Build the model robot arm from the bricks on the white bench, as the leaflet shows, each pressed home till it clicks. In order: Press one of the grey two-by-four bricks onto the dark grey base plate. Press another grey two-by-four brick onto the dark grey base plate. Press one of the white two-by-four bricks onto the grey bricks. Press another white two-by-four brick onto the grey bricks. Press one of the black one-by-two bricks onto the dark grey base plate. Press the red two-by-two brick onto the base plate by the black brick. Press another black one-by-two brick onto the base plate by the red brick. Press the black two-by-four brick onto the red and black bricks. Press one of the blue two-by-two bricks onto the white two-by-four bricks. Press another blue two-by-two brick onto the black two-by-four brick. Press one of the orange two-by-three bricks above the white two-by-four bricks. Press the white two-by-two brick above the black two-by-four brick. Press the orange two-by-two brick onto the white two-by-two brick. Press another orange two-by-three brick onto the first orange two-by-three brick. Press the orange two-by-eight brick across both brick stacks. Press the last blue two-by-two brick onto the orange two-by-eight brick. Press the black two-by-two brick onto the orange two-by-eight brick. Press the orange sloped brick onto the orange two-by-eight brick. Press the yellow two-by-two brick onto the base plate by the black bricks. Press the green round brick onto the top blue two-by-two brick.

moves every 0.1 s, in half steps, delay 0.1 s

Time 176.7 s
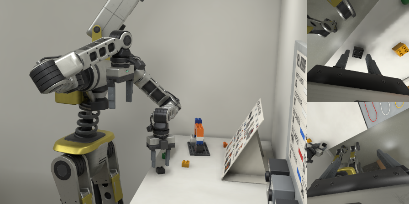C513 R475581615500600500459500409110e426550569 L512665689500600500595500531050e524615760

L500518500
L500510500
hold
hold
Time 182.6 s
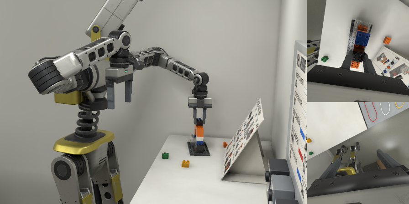C513 R475582615500600500459500409110e426550569 L560638768501600500600499498031e506562810

L500504500500500500500
L500500500
L500500500500500500519
hold
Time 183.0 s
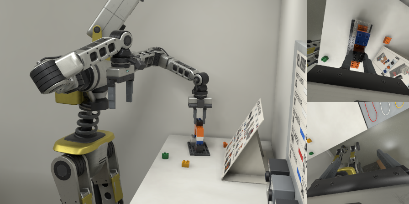C513 R476581615500600500459500409110e426550569 L561638768501600500600499498031e506562810

hold
hold
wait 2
L500494500
L500486500
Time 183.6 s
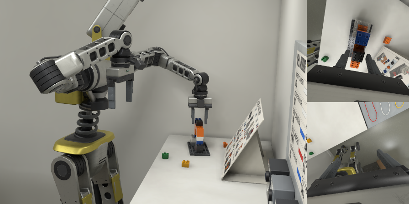C513 R475581615500600500459500409110e426550569 L560638768501600500600499498050e505562810

L500478500
L500474500
L501476499
L500482500
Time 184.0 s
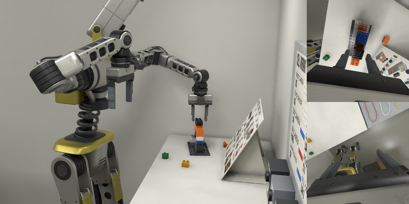C513 R475581615500600500459500409110e426550569 L561632768501600500600499498050e505560811

L500494500
L499504501499500501500
L499506501500500503460
L500502500500500500460
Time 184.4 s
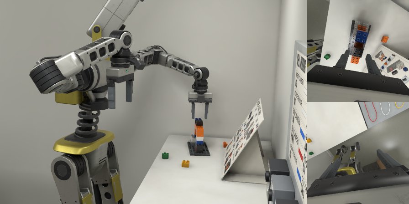C513 R475581615500600500459500409110e426550569 L560632768500600500600500498050e505560811

L500500500500500500462
hold
hold
L500506500
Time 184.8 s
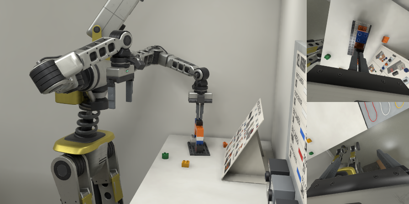C513 R475581615500600500459500409110e426550569 L560632768500600500600500498005e504560811

L500512500
L500518500
L501520499
L501526501
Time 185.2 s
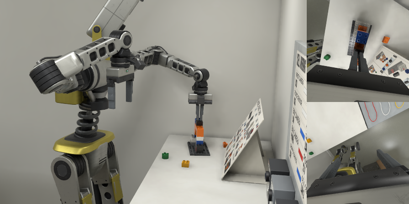C513 R475581615500600500459500409110e426550569 L560633768500600500600500498005e505561811

L501532501
L501534501
hold
hold
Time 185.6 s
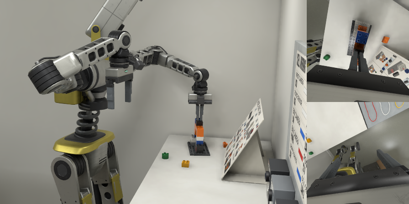C513 R475582615500600500459500409110e426550569 L560633768500600500600500498005e505561811

L500520500
L500508500
L500500500
L501492499
L501490499
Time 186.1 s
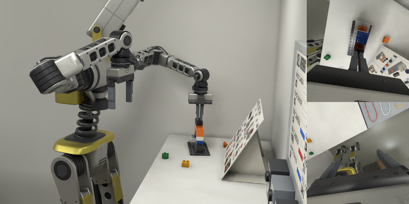C513 R476581615500600500459500409110e426550569 L560633768499600500600501498005e505561811

L500494500
hold
hold
L500498500
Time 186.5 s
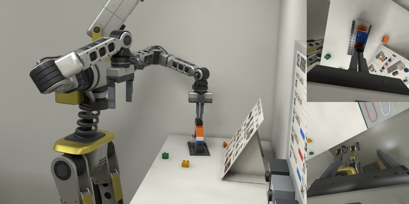C513 R476581615500600500459500409110e426550569 L560632768500600500600500498005e505560811

L500496500
hold
L500502500
L501504501
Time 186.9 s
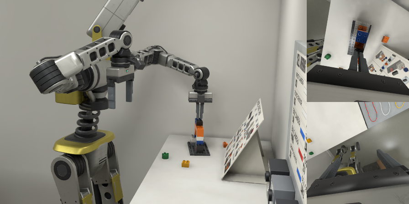C513 R475581615500600500459500409110e426550569 L560631768500600500600500498005e504560811

L500504500
L500508500
L500514500
L500520500
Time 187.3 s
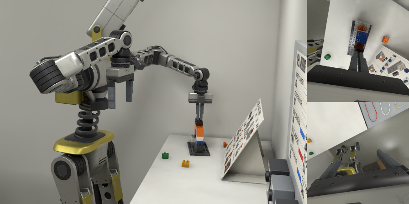C513 R475581615500600500459500409110e426550569 L560633768500600500600500498005e505561811

L500524500
L500534500
L500542500
L500544500
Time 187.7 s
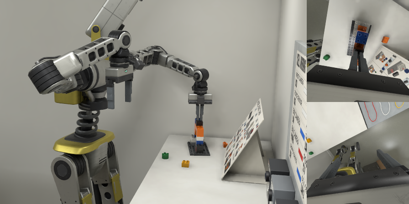C513 R475581615500600500459500409110e426550569 L560633768501600500600499498005e505561811

hold
hold
L500526500
L500510500
L500500500
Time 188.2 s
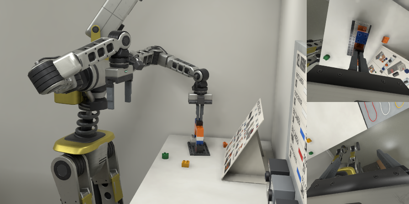C513 R475582615500600500459500409110e426550569 L560633768500600500600500498005e505561811

L500492500
L500490500
hold
hold
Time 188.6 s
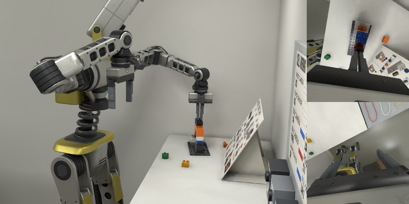C513 R475581615500600500459500409110e426550569 L560632768500600500600500498005e505560811

hold
L500500500500500500540
L500500500500500500540
L500500500500500500540
L500500500500500500513
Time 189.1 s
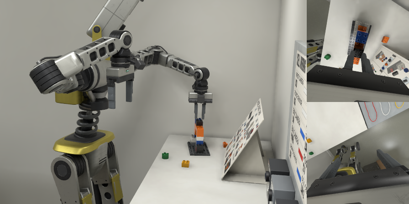C513 R475581615500600500459500409110e426550569 L560632768500600500600500498046e505560811

hold
hold
L500508500
L500520500
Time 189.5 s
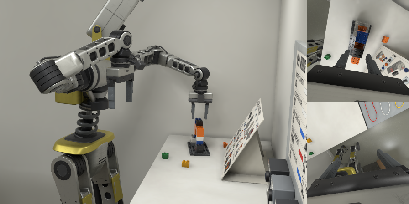C513 R475581615500600500459500409110e426550569 L560633768500600500600500498050e505560811

L500526500
L500524500
L500516500
hold
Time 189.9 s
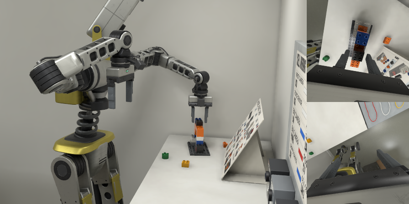C513 R475581615500600500459500409110e426550569 L560637768500600500600500498050e506562810

hold
hold
L500500500500498500470
hold
hold
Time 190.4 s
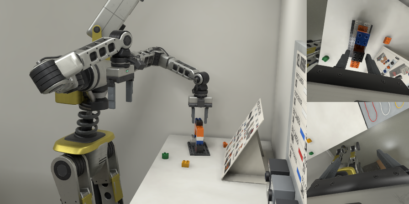C513 R475581615500600500459500409110e426550569 L560637768500600500600500499030e506562810

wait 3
L500498500
L500496500
L501496501
L500498503
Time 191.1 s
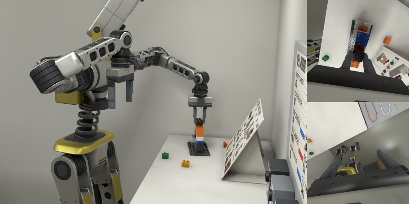C513 R475581615500600500459500409110e426550569 L560637768500600500600500499031e505561810

L500498503499500499500
L500500500
hold
hold
